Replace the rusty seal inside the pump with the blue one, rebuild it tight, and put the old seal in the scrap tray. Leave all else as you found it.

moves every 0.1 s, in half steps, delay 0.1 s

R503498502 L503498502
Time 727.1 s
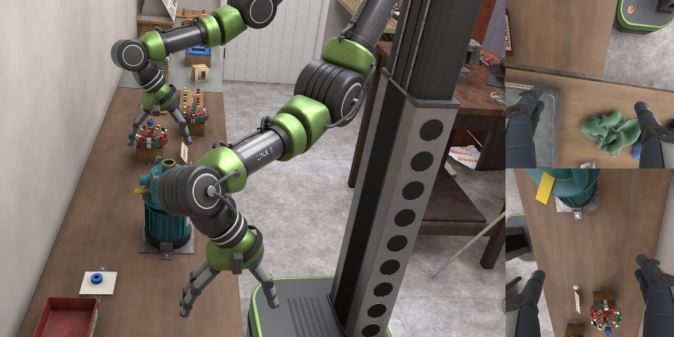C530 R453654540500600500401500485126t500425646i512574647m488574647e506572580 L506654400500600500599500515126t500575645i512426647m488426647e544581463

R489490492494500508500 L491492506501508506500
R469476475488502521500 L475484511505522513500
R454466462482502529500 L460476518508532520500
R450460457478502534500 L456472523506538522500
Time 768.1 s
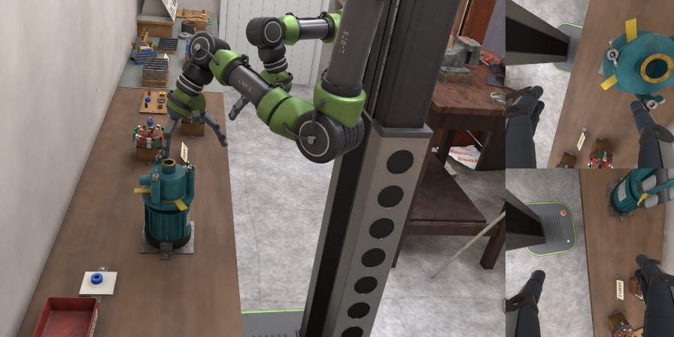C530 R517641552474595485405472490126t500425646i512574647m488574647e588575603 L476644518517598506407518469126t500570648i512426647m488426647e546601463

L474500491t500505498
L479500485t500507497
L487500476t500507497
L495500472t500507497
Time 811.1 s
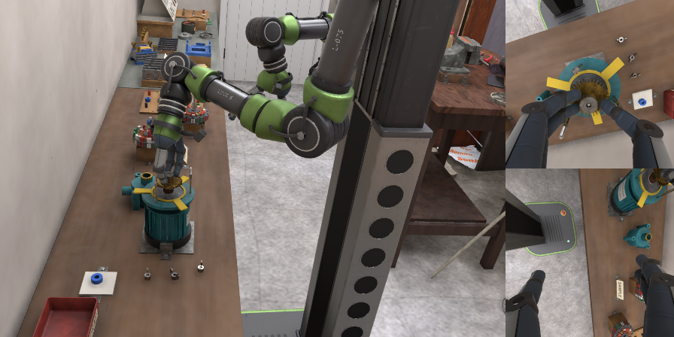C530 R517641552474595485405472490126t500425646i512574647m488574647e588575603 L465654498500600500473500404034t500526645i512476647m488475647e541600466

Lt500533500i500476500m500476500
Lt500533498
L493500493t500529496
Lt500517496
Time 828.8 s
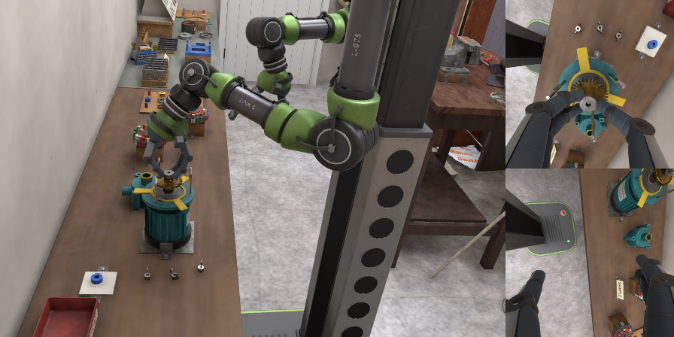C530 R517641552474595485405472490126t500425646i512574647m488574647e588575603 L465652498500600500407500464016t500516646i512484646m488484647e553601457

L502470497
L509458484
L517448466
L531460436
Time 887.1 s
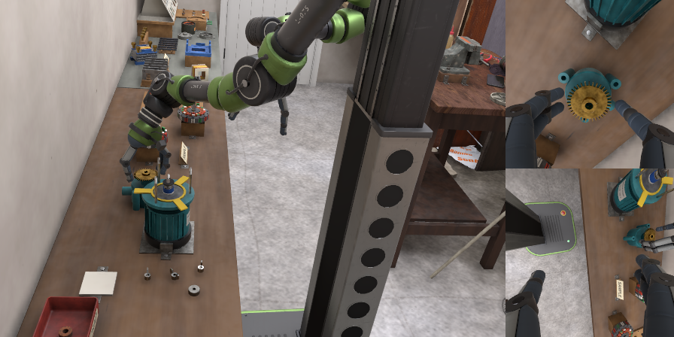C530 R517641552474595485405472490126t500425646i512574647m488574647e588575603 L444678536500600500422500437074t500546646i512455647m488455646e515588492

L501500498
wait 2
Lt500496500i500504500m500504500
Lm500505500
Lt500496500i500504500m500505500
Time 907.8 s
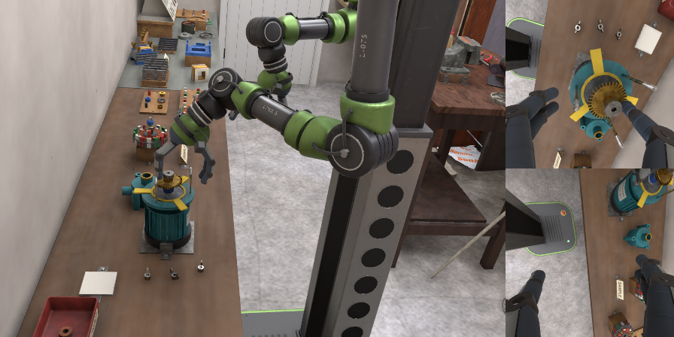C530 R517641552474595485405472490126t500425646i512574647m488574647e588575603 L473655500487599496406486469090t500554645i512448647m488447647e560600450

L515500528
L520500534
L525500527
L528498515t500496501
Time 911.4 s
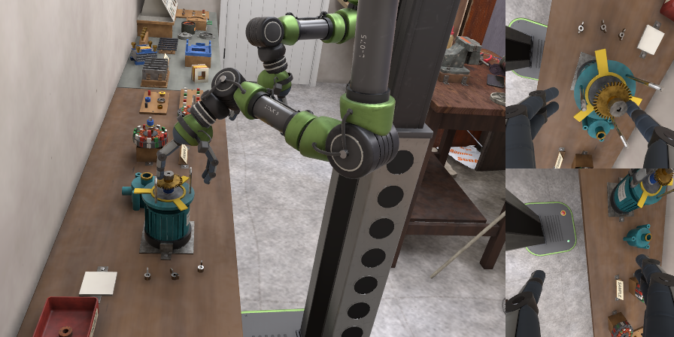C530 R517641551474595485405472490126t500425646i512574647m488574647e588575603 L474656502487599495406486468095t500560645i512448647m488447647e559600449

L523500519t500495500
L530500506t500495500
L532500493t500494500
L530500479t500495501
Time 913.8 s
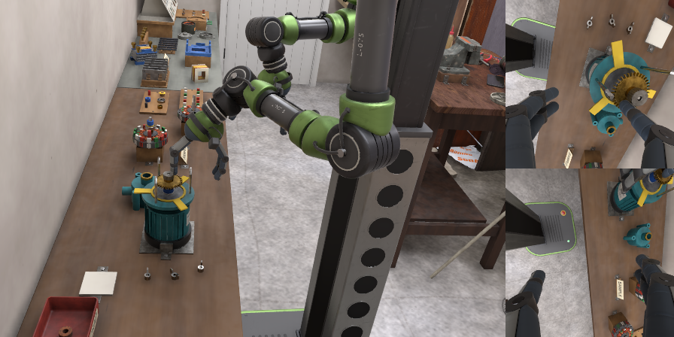C530 R517641552474595485405472490126t500425646i512574647m488574647e588575603 L481655506486599496405486471085t500550646i512448647m488447647e560599446

L488502462t500504500
L476500475t500506500
L468500490t500506500
L467498506t500506499
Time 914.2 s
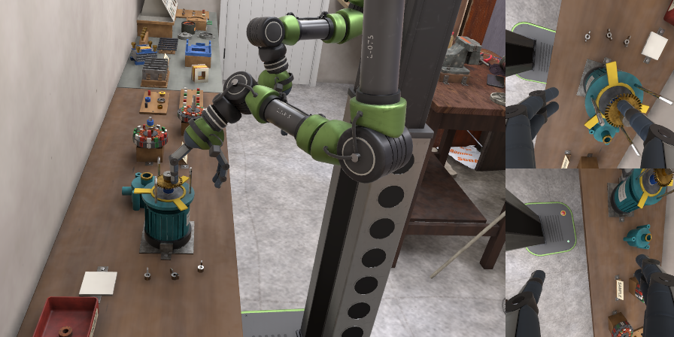C530 R517641551473595485405472490126t500425646i512574647m488574647e588575603 L481656498487599495406486469085t500549646i512448647m488447647e564598444

L470498518t500506499
L478498531
L485498538
L498500538
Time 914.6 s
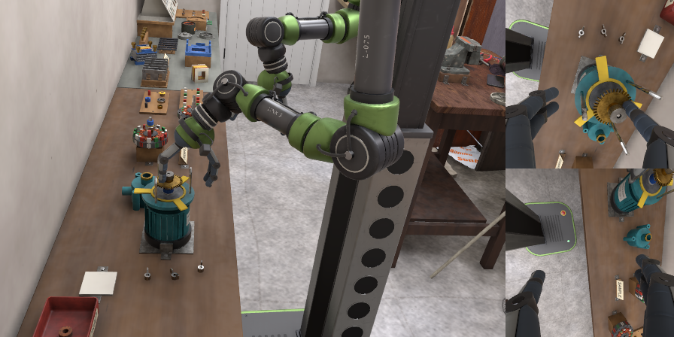C530 R517641551474595485405472490126t500425646i512574647m488574647e588575603 L475656500487599495406486468094t500558645i512448647m488447647e561599448

L509500536t500497501
L512498528t500496501
L509498521t500495501
L505498511t500496500
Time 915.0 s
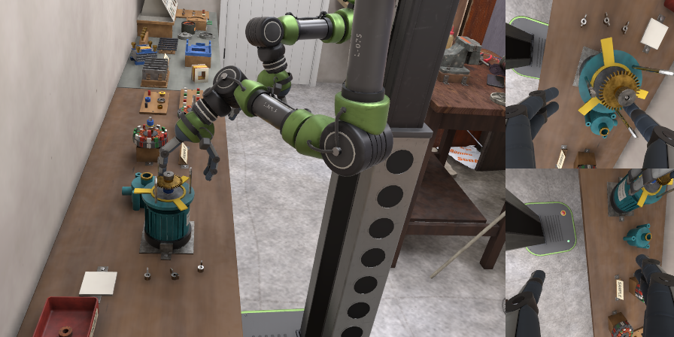C530 R517641552474595485405472490126t500425646i512574647m488574647e588575603 L475656506487599495406486469093t500558645i512448647m488447647e557600451

hold
hold
hold
L500482500t500496500i500504500m500504500
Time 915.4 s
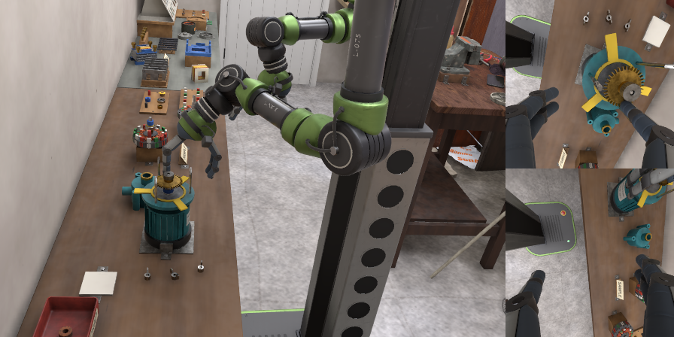C530 R517641552474595485405472490126t500425646i512574647m488574647e588575603 L476656508487599495406486469089t500554645i512448647m488447647e557600451

L500462500t500488500i500512500m500511500
L500448500t500488500i500512500m500512500
L501446498t500488500i500512500m500512500
L498454496501494498500t500488500i500512500m500512500
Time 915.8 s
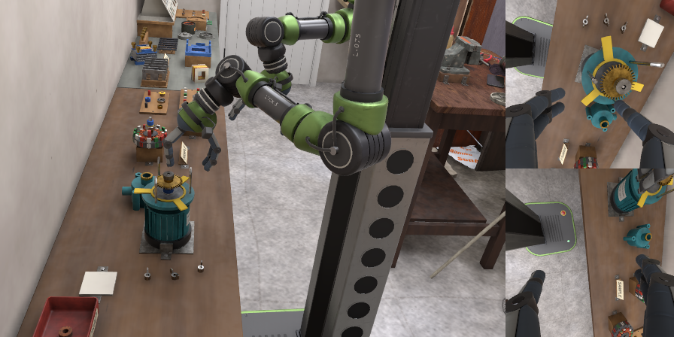C530 R517641552474595485405472490126t500425646i512574647m488574647e588575603 L476649508487599495406486469068t500543645i512458647m488457647e557600451

L493464493501488498500t500488500i500512500m500512500
L490478490502482497500t500488500i500512500m500512500
L488488489502478497500t500490500i500511500m500512500
L488496489502478497500t500491498i500507499m500507499
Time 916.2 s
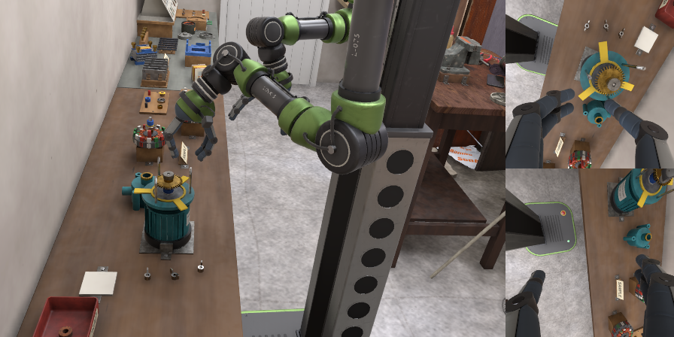C530 R517641552474595485405472490126t500425646i512574647m488574647e588575603 L475643507488599496408488462040t500528645i512472647m488471647e556600453

L488498489502478497500t500498500i500503500m500503500
L488500489502478497500t500492498i500507498m500507498
L489500487502478497500t500482494i500514496m500515496
L489500487502478497500t500497500i500503500m500503500
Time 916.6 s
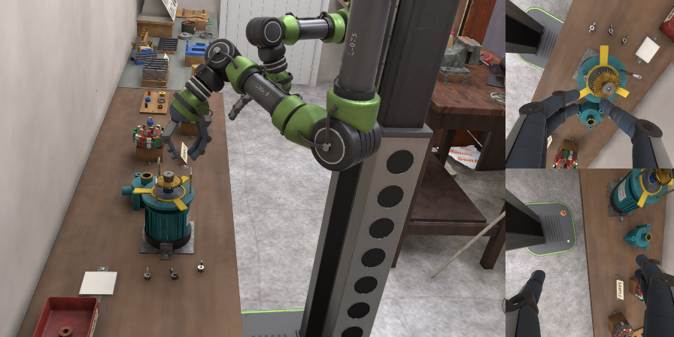C530 R517641552474595485405472490126t500425646i512574647m488574647e588575603 L473643505491600496415490449023t500520644i512480645m488480646e553601455

L491500489502478497500t500507503i500495502m500496502
L488500489502478497500
L488498489502478497500i500496501
L488498489502478497500m500498500
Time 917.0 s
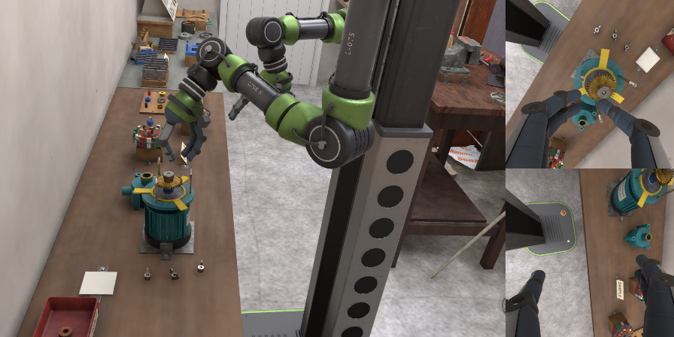C530 R517641552474595485405472490126t500425646i512574647m488574647e588575603 L471643503494600496422493437025t500522646i512479646m488480647e551601458

L491500489502476497500t500501500
L488500489502478497500
L489500487502478497500
L489500487502478497500
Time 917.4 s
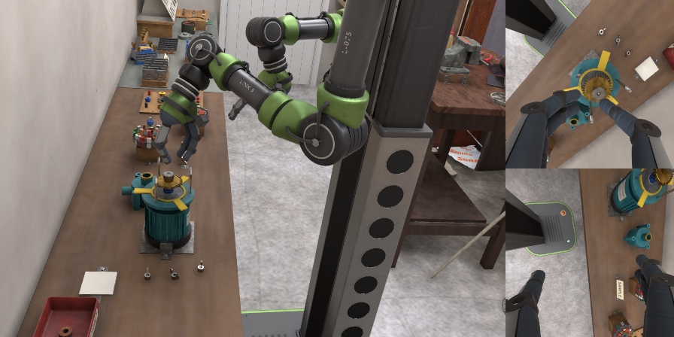C530 R517641552474595485405472490126t500425646i512574647m488574647e588575603 L468643501496600497432496427028t500523646i512479646m488478647e548601460

L489500487502478497500
L488500489502478497500
L488502489502478497500
L491510489502478497500
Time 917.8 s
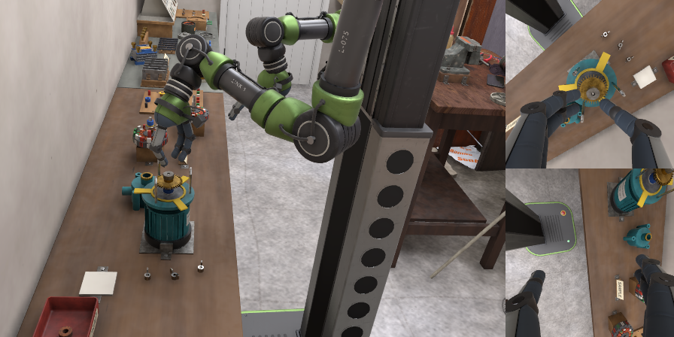C530 R517641552474595485405472490126t500425646i512574647m488574647e588575603 L466643499499600499443498418028t500523646i512479646m488478647e545601462

L493520490501480498500
L496534492501488498500
L498544496
L501544498
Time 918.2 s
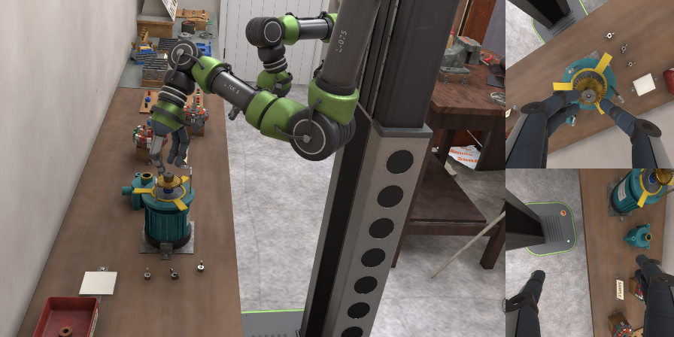C530 R517641552474595485405472490126t500425646i512574647m488574647e588575603 L465647498500600500452500412028t500523646i512479646m488478647e543601464

L503538500
L501524498
hold
hold
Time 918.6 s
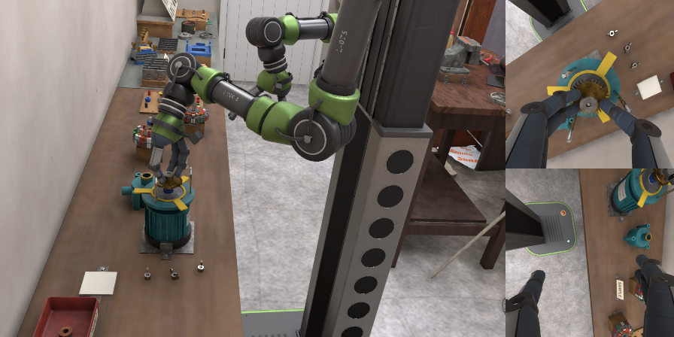C530 R517641552474595485405472490126t500425646i512574647m488574647e588575603 L465654498501600500452500412027t500523646i512479646m488478647e544601464

hold
L501500498t500495500i500505500m500505500
hold
Lt500495500i500505500m500505500
Lt500495500i500505500m500505500
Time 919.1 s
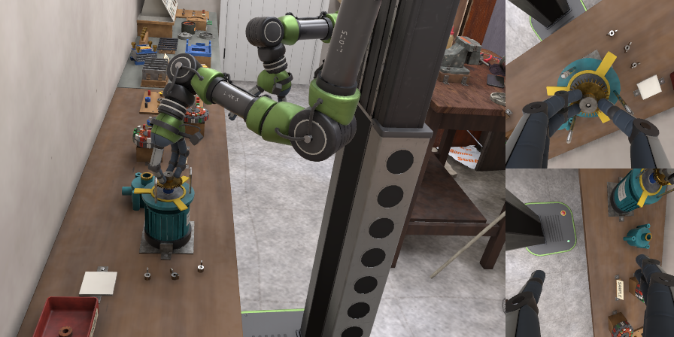C530 R517641552474595485405472490126t500425646i512574647m488574647e588575603 L465654498500600500452500412021t500519646i512482647m488481647e544601464

Lt500500499i500500499m500502500
Lt500487494i500510496m500510496
Lt500475487i500520492m500519492
L501500498t500466480i500527488m500526487
Lt500468481i500525488
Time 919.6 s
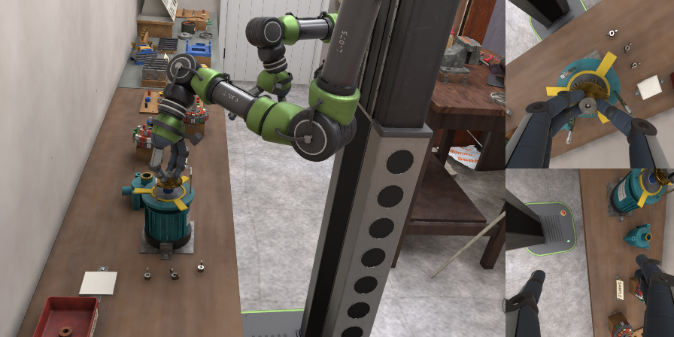C530 R517641552474595485405472490126t500425646i512574647m488574647e588575603 L465654497501600500452500412014t500516644i512485646m488485646e544601463

Lt500469482
hold
Lm500526487
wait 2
L502498501500530500500
L502498501500562500500
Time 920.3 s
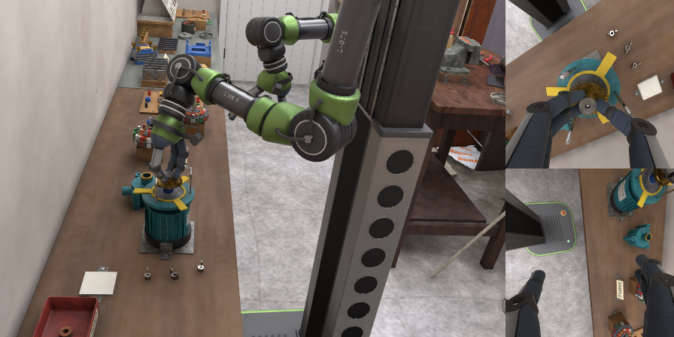C530 R517641552474595485405472490126t500425646i512574647m488574647e588575603 L465654497501600500452500412013t500515644i512485646m488485646e544601463

L502498501500584500500
L502498501500588503500
L502498501500590503500
L502498501502590501500
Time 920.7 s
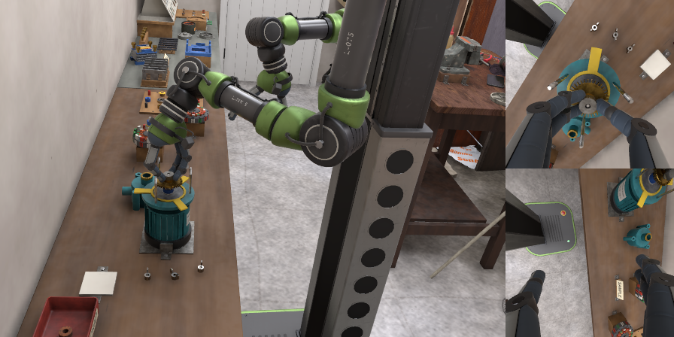C530 R517641552474595485405472490126t500425646i512574647m488574647e588575603 L465654498501600500419501441013t500515644i512485646m488485646e550601459

L502498501500590500500
L502498501502584501500
L502498501500560503500
hold
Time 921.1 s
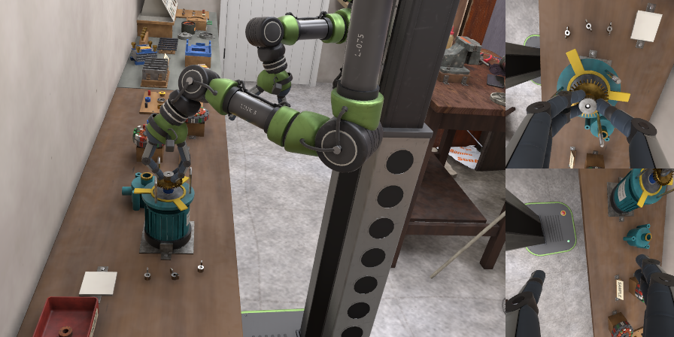C530 R517641552474595485405472490126t500425646i512574647m488574647e588575603 L465654498501600500400501492013t500515644i512485646m488485646e556600456

hold
hold
hold
Lt500484493i500513495m500514495
L503496500t500501500i500501500m500501500
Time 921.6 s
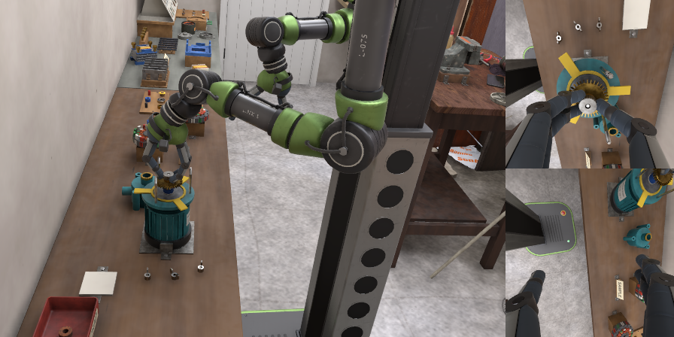C530 R517641552474595485405472490126t500425646i512574647m488574647e588575603 L465654498500600500400500505013t500515644i512485646m488485646e558600455

Lt500501500i500499500m500499500
Lt500502500i500498500m500497500
Lt500502500i500497500m500497500
hold
Lt500501499i500498499
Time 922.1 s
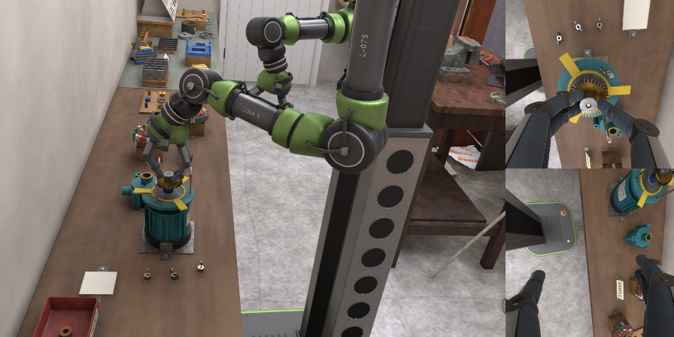C530 R517641552474595485405472490126t500425646i512574647m488574647e588575603 L465654498500600500400500505021t500520645i512482646m488481647e558600455

Li500498500m500498500
L501490498t500501501m500498500
L501474498t500502501i500498501m500498500
L501458498t500502501
L500450500
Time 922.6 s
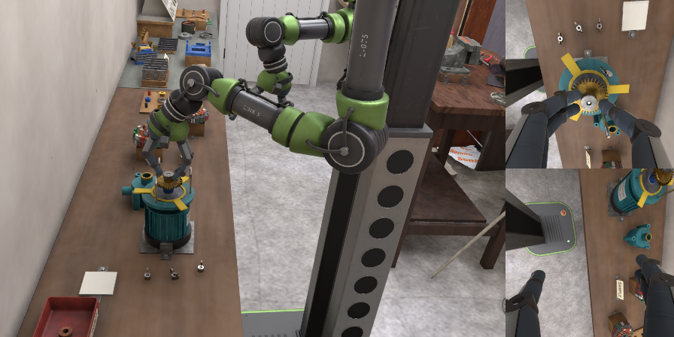C530 R517641552474595485405472490126t500425646i512574647m488574647e588575603 L465651498500600500400500505025t500521645i512480646m488479647e558600455

L500454500500494500500i500499500
L500466500500482500500i500499500
L501480498500472500500
L500492500500464500500
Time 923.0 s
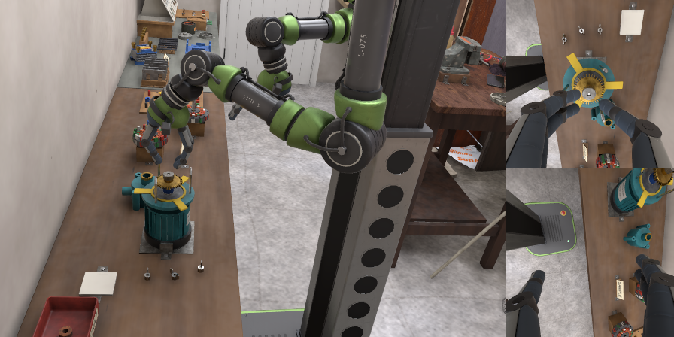C530 R517641552474595485405472490126t500425646i512574647m488574647e588575603 L465643498500600500400500498027t500522645i512479647m488479647e557600455

L501498498500460500500
L501500498498456499500t500501500
L501498498498456499500
L500498500500456500500
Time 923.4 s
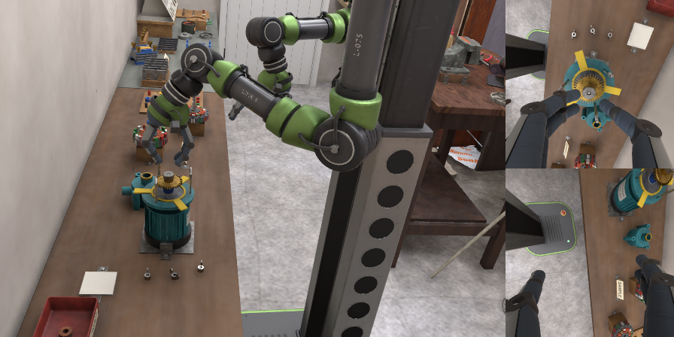C530 R517641552474595485405472490126t500425646i512574647m488574647e588575603 L465643498500600500404500473027t500523645i512478647m488479647e554601456

L500500500500458500500
L501500498500458500500
L501500498500458500500
L501500498500456500500
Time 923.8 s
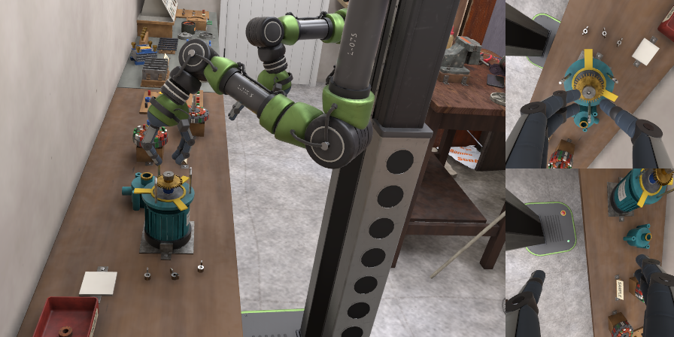C530 R517641552474595485405472490126t500425646i512574647m488574647e588575603 L465643498500600500415500448028t500523645i512478647m488479647e551601459

L501500498500456500500
L500500500500458500500
L501500498498458499500
L501498498500458500500
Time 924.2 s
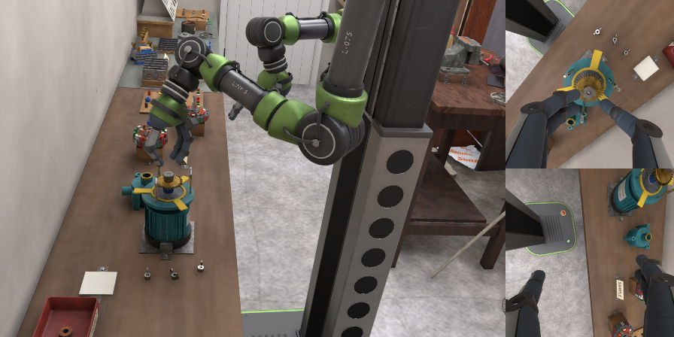C530 R517641552474595485405472490126t500425646i512574647m488574647e588575603 L465643498500600500432500427028t500523645i512478647m488478647e547601461

L501506498500462500500
L501516498500470500500
L501530498500482500500
L501542498
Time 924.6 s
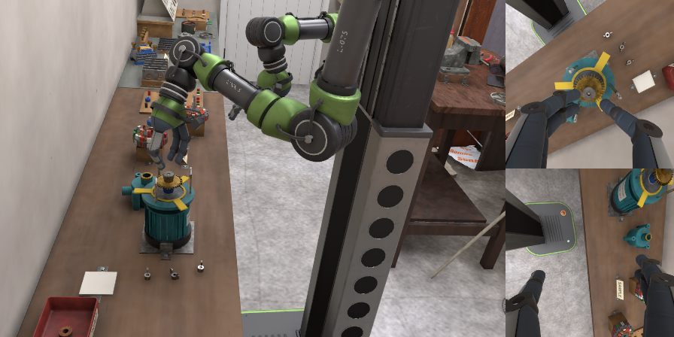C530 R517641552474595485405472490126t500425646i512574647m488574647e588575603 L465645498500600500450500414028t500523645i512478647m488479647e544601463

L501546498501498498500
L501542498
L501530498
hold
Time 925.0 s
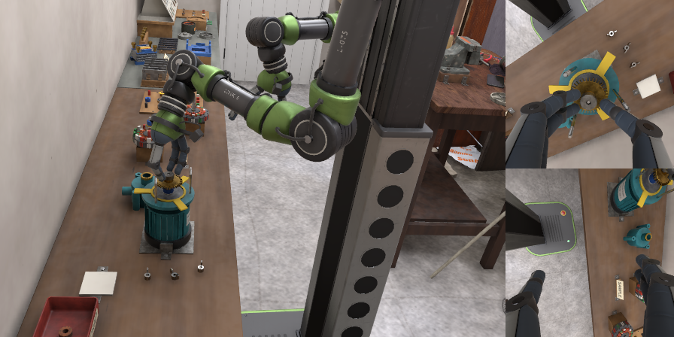C530 R517641552474595485405472490126t500425646i512574647m488574647e588575603 L465653498500600500452500412028t500523645i512478647m488479647e544601463

hold
L501502498
Lt500501501
hold
Lt500496501i500505500m500505500
Lt500495500
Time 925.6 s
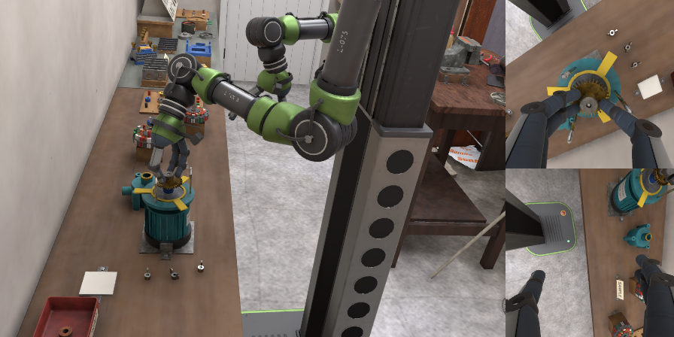C530 R517641552474595485405472490126t500425646i512574647m488574647e588575603 L465654498500600500451500413027t500523645i512478647m488478647e544601463

Lt500494500i500505500m500505500
Lt500494500i500505500m500505500
Lt500499500i500501500m500501500
Lt500487494i500510496m500511496
Lt500474486i500520491m500520491
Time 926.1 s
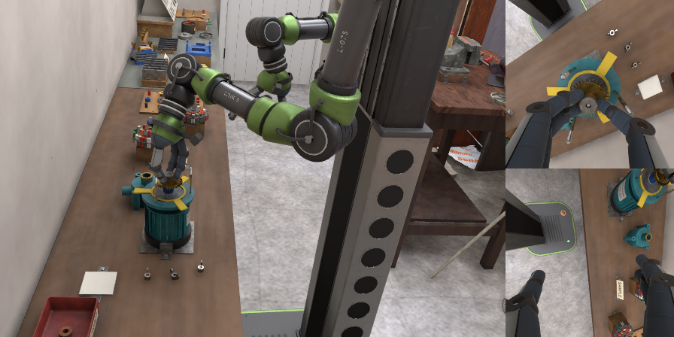C530 R517641552474595485405472490126t500425646i512574647m488574647e588575603 L465654498500600500452500413018t500518646i512483647m488483647e544601463

Lt500467480i500527487m500527487
Li500525488m500526487
Li500525488m500527487
hold
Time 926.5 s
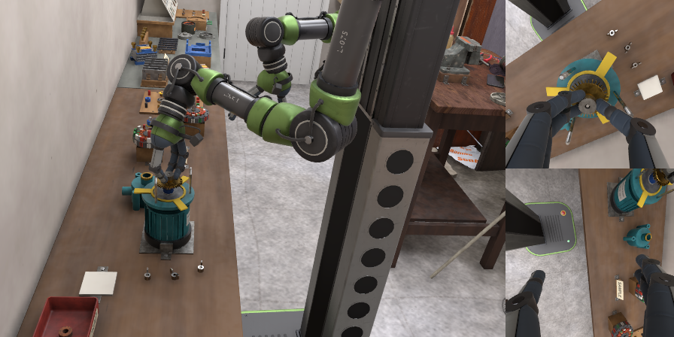C530 R517641552474595485405472490126t500425646i512574647m488574647e588575603 L465654497500600501452501413013t500515644i512485646m488484646e544601463

hold
L502498501499530502500
L500498503499562502500
L500496503500584500500
L502496501500588500500
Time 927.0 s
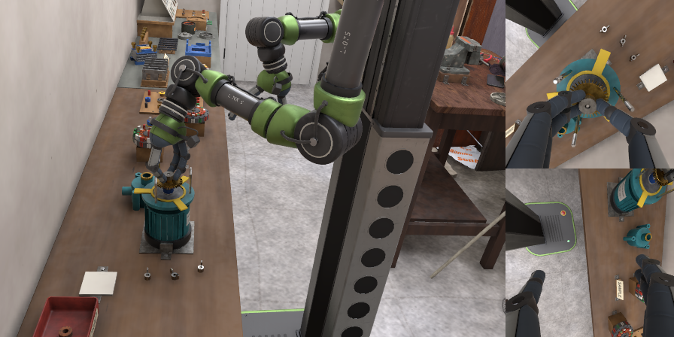C530 R517641552474595485405472490126t500425646i512574647m488574647e588575603 L465654497500600500433500426013t500515644i512485646m488484646e546601462

L502498501500590500500
L502498501499590502500
L503498502500590503500
L503496502500584503500
